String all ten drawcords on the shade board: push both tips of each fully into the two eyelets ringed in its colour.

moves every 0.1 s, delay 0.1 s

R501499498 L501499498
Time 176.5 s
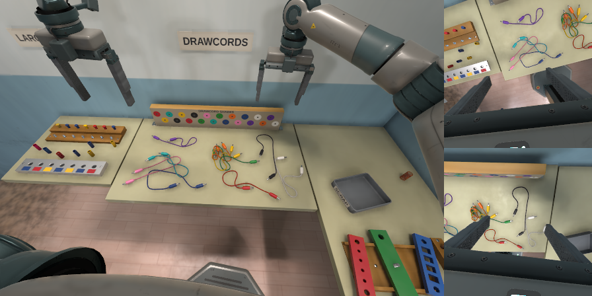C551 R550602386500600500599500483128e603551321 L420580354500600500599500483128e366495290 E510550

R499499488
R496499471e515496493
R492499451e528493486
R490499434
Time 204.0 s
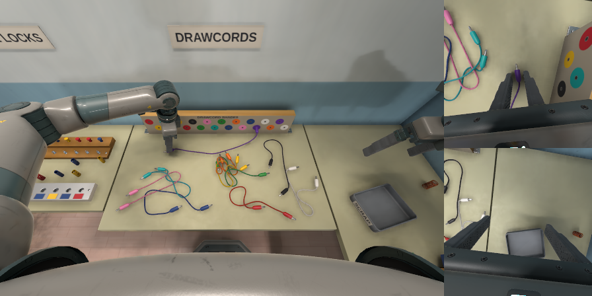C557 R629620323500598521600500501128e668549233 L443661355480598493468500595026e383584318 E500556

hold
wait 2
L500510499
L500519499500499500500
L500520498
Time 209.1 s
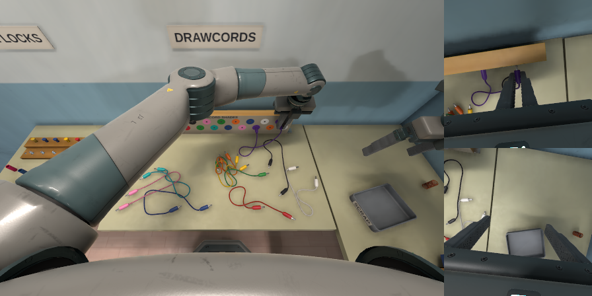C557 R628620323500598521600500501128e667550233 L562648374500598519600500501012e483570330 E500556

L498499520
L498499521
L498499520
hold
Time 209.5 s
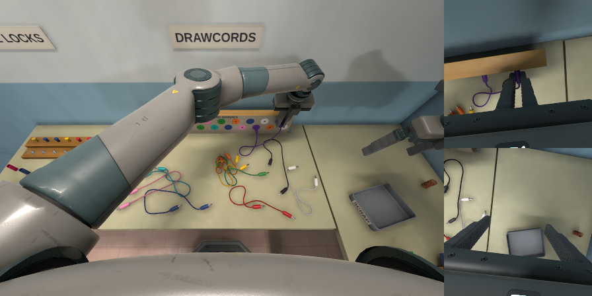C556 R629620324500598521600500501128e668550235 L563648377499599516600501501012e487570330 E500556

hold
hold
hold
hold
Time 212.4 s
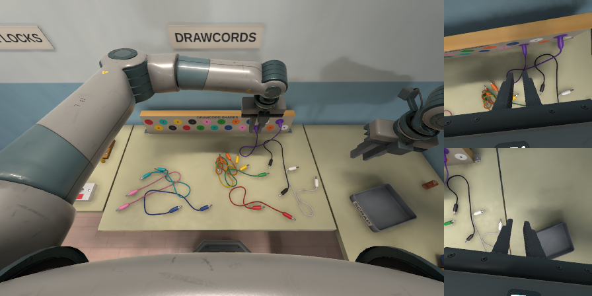C557 R607628324506598520595500469026e665556257 L526636358501598521600499500020e437565340 E500556

R449516501500522500500e479519566 L418488488
R449516501500522500500e475518567 L418489488
R449516501500522500500e469522567 L418489488
R449516501501521500500 L418489488
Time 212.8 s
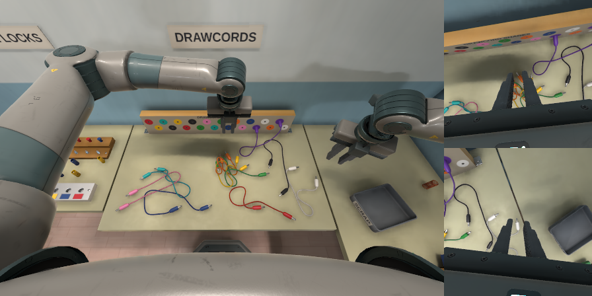C557 R590633324511598517585500447026e657562278 L500632354501598521600499500020e411562336 E500556

R449516500500521500500 L419488488
R449517500500521500500 L419488488
R449517501500522500500 L419489488
R449517501501521500500 L419489488
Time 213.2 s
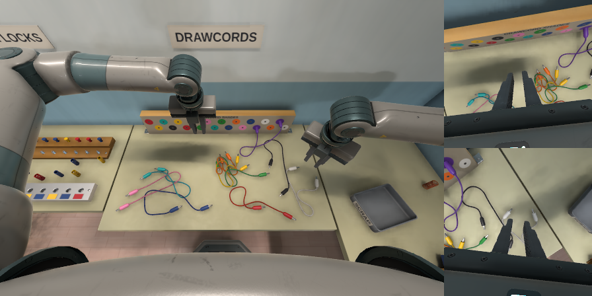C557 R574639325515598514570499428026e644571298 L474629350501598521600499500020e386559325 E500556

R449517501501521500500e450527547 L419489488
R450518500500521501500e450516544 L420489488
R451519500500521501500e450511541 L421489488
R455522501500521501500e452510535 L421489488
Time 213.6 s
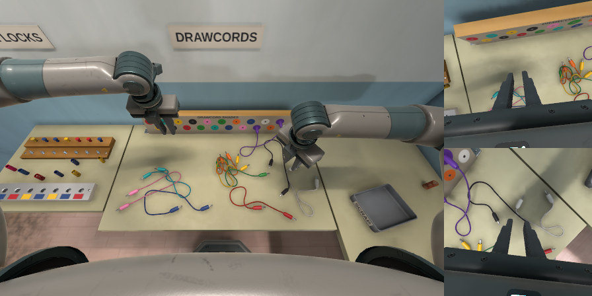C557 R558645325518598510550500413026e628578313 L448625347501598520600499500020e363556307 E500556

R460525501501520500500e456509530 L422488488
R467527501500517500500e462511522 L425489488
R474527500500513500500 L432490489
R482526500500509501500 L445492491
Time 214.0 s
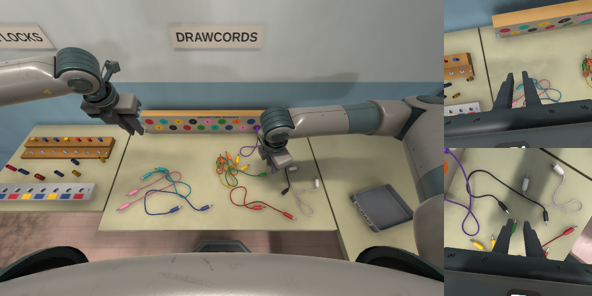C557 R545654326521598506530499405026e615582322 L423622343501598520600499500020e347553284 E500556

R489523499501506501500 L460493493
R495516499 L477495496
hold
hold
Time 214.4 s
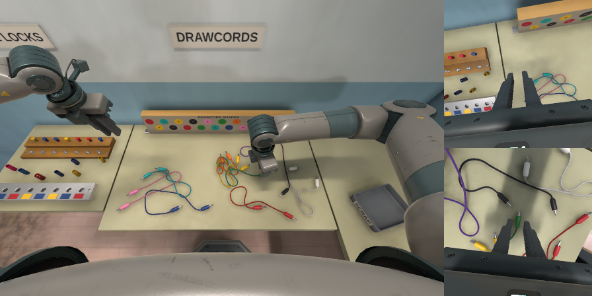C557 R541661326521598505523500403026e612586322 L409620342501598520600499500020e343552275 E500556

L500499499
R500500499
hold
hold
hold
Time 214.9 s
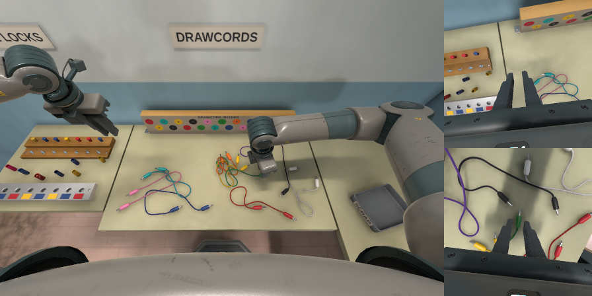C557 R541661326521598505523500403026e611587322 L409620342500598520600500501020e342552275 E500556

R503500499 L503499499
L504499499
R503500499
hold
hold
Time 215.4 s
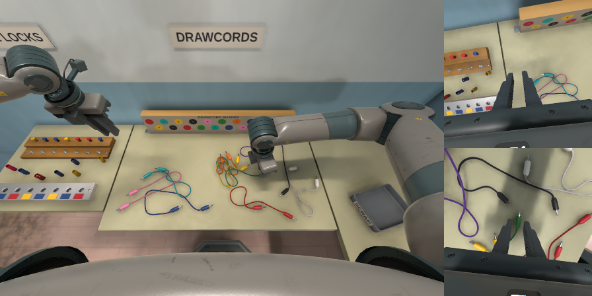C557 R541662326520598505523500403026e612587322 L409620341500598520600500501020e343553275 E500556

hold
R501510499
R502518499
R502520499
R501513500
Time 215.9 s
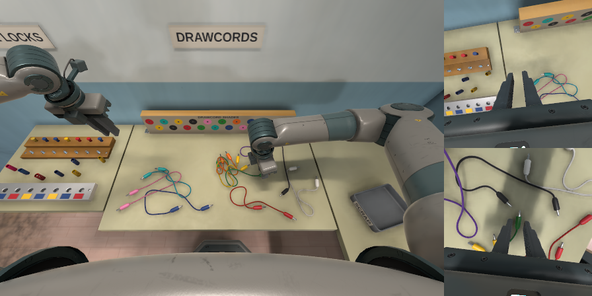C557 R542665326521598505523500403026e612589321 L409620342500598520600500501020e343553275 E500556

R501506499
R501502499500501500474
hold
hold
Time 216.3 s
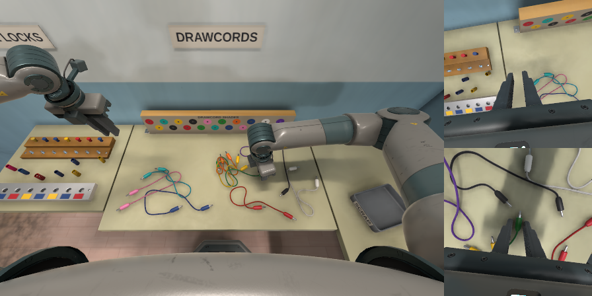C557 R542668326521598505523500403013e612590320 L409620342500598520600500501020e343553275 E500556

hold
R500496499
R499482499500498500500
R497464500500497500500
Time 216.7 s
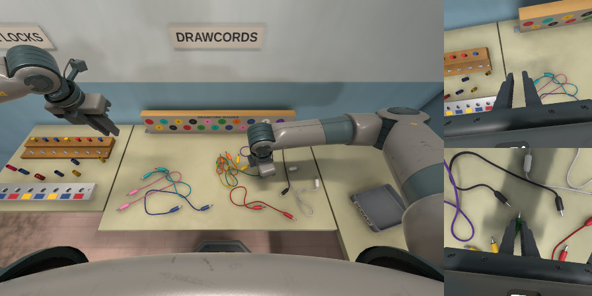C557 R542667326521598505523500403012e612589321 L409620342500598520600500501020e343553275 E500556

R491445503500494500500
R483433505500491500500e485458523
R473429507500489500500e474440531
R466429509500488500500e464424534
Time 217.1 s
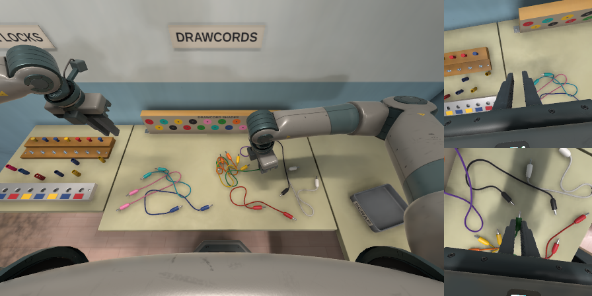C557 R538650327520598507530500405012e608577327 L409620342500598520600500501020e342553275 E500556

R460432511499488500500e459426530 Le499497502
R457433512499488500500e457432524
R456434511499488500500e457432518
R457433511500488500500e459436512 Le500500501
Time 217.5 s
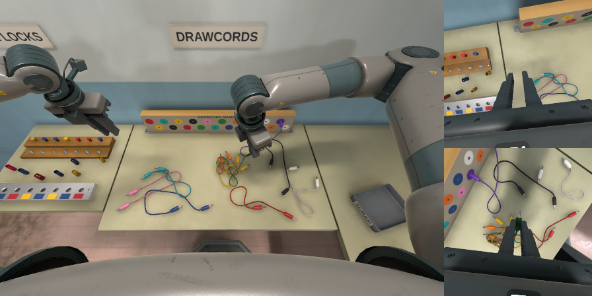C557 R525627331519598509543500410012e594553336 L409620342500598520600500501020e343552275 E500556

R460431510500487500500e461440507
R463431509500487501500e467441501
R467427509500487501500e472437496
R471425507500488501500e476437492
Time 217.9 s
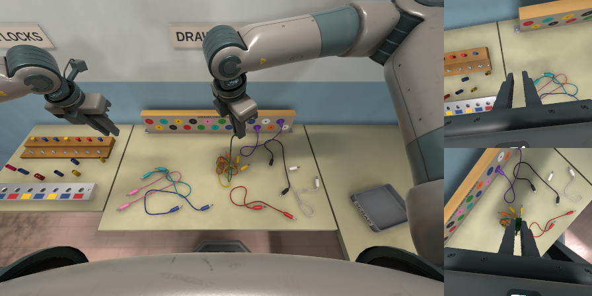C557 R510602335517598511557499418012e583532337 L410620341500598520600500501020e343552275 E500556

R477423505500488500500e481440488
R482422503501488500500e486439483
R488420501501487500500e491441480
R491420498500487500500e494436473 L501498499
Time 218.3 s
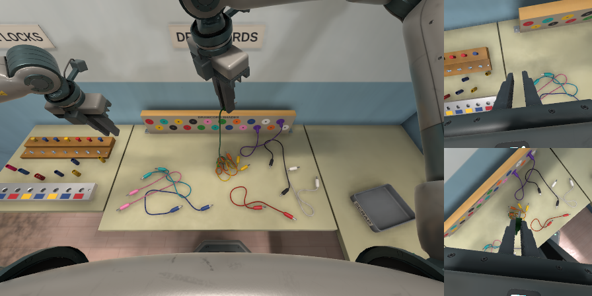C557 R503580337516598514566500425012e577511332 L410620341500598520600500501020e343552275 E500556

R492421492500488500500e494441472
R488426483500488500500e490441468
R480446467500488500500e483450471
R473472454500488500500e475463479
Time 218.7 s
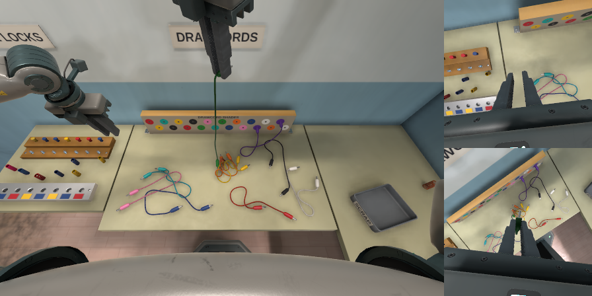C557 R500555334513598516576500435012e575491322 L410620341500598520600500501020e343552275 E500556

R469509457500488500500e470488495
R470540471500488500500e470511511
R476562495499488500500e475532523
R482571513499487501500e482543528
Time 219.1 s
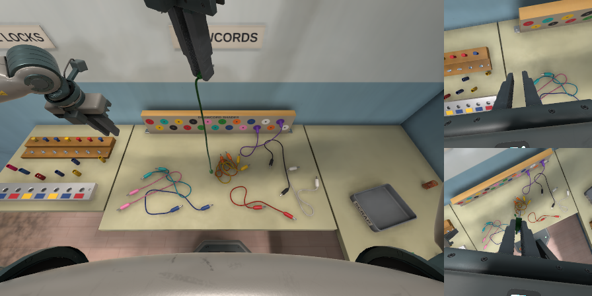C557 R490558323512598518585500447012e565490323 L410620342500598520600500501020e343552276 E500556

R487572526500487501500e489548529
R490571531500487501500e493556530
R491570533501488501500e495560528
R491571534501488501500e496560525
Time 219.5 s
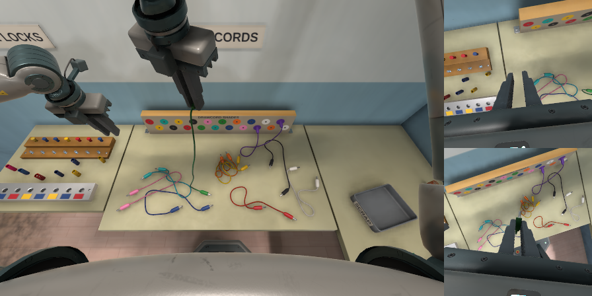C557 R485582330509598518591499460012e562508332 L410620341500598520600500501020e343552275 E500556

R492571534501488501500
R493571534501487501500
R494572532501487500500
R494573531501487500500
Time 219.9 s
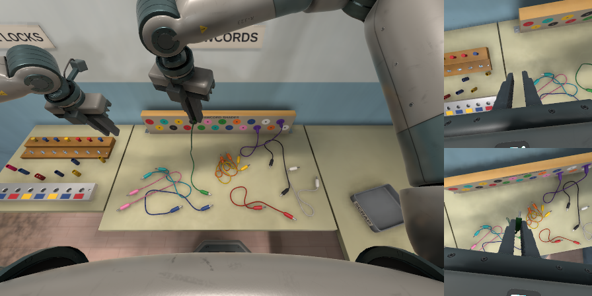C557 R482605341506598519596500473012e561526338 L410620341500598520600500501020e343552275 E500556

R494573530501488500500
R494574529501488501500
R494574529501488501500
R495573530501488501500
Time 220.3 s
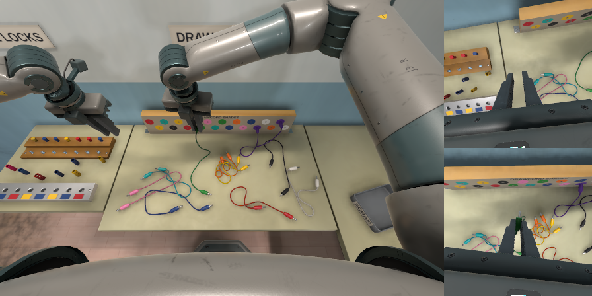C557 R479630351503598520599499487012e559543341 L410620341500598520600500501020e343552275 E500556

R497567534501489501500e491545501
R498559537501491501500
R499545536501494501500
R500530531
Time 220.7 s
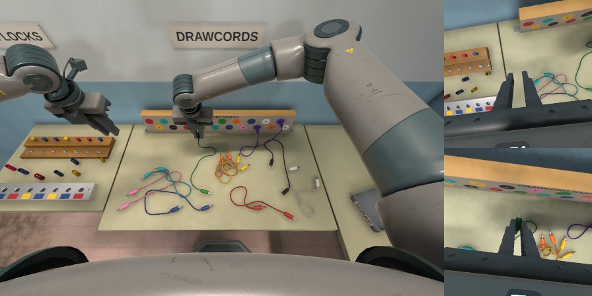C557 R477651362501598520600500499012e556556341 L410619341500598520600500501020e343551275 E500556

R501516520
hold
R502501503501500500500
hold
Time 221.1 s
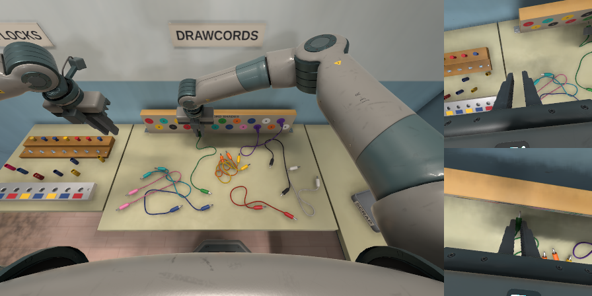C557 R477657369500598521600500501012e555559341 L410619341500598520600500501020e343551275 E500556

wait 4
R501498499
hold
hold
R501498502
R501498506
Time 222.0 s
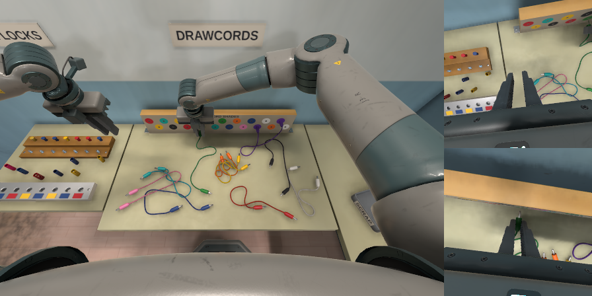C557 R477657369500598521600500501012e555559341 L410619341500598520600500501020e343551275 E500556

R501499509499500500500
R500499511
R500499513
R500499516
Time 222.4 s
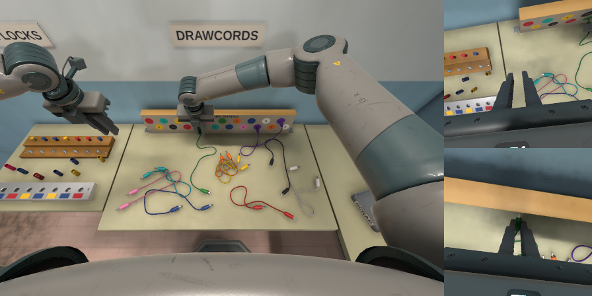C557 R477657372500598519600500500012e554559341 L410619341500598520600500501020e343551275 E500556

R500499520
R500499521
R501499520
hold
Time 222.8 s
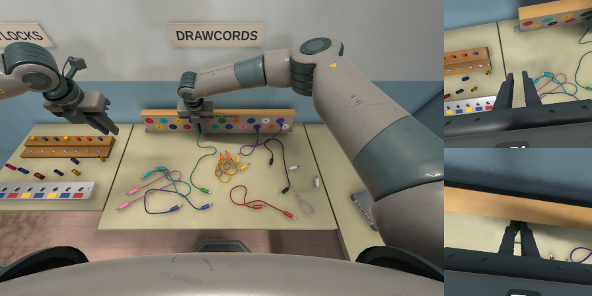C556 R477657376501599516600499500012e552561342 L409619342500598520600500501020e343551277 E500556

R501499517505499501500
hold
hold
hold
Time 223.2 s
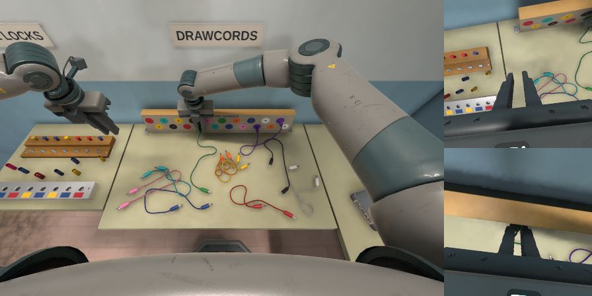C556 R477657377501599516600499501012e552561342 L409619342500598520600500501020e343551277 E500556

R500498508
R500498502
R500498499
R500498497
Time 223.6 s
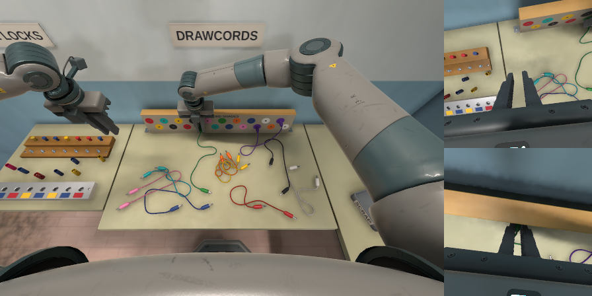C557 R477657375501598519600499501012e553560341 L410619342500598520600500501020e343551276 E500556

hold
hold
hold
hold
